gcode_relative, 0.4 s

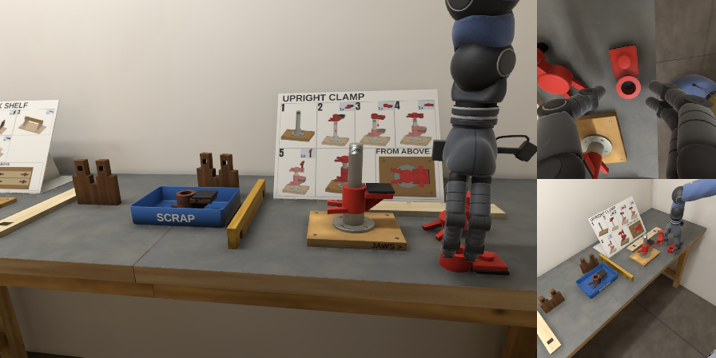R 828 -337 55, 0 1 -100, -100 -9 0, 69, tips 0 -46 176, 15 45 178, -15 45 178. Base. Camera 241 -303 311, 85 45 -29, 46 -89 -3

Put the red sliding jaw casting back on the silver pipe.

G91 G1 X0.4 Y-0.4 Z-21.1 A0.0 B0.0 C0.0 S55.0
M100 (thumb) 0.0 5.4 0.1
M100 (index) 0.0 -5.2 0.1
M100 (middle) 0.0 -5.2 0.1
